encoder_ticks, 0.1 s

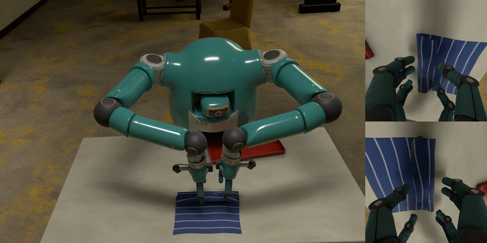R joints 103 45 -82 100 99 -80 -108, 435 -49 861, -16 4 -99, -99 -4 16, 63, tips 0 -41 145, 12 40 146, -12 40 147. L joints 102 46 -80 100 -81 79 77, 437 33 873, -14 -10 -98, 99 3 -15, 45, tips 0 32 145, 12 -31 147, -12 -31 147. Torso joints 434. Base. Camera 1278 -16 1721, -82 -8 -56, -5 100 -6
3216,2565,1111,3181,3179,1140,825,63,0,-41,145,12,40,146,-12,40,147,3209,2567,1143,3191,1126,2942,2929,45,0,32,145,12,-31,147,-12,-31,147,434,0,0,2048

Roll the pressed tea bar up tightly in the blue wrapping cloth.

3223,2562,1095,3253,3094,1178,912,64,0,-41,145,12,40,146,-12,40,146,3213,2601,1130,3310,1026,2893,3028,46,0,32,145,12,-31,147,-12,-31,147,434,0,0,2048
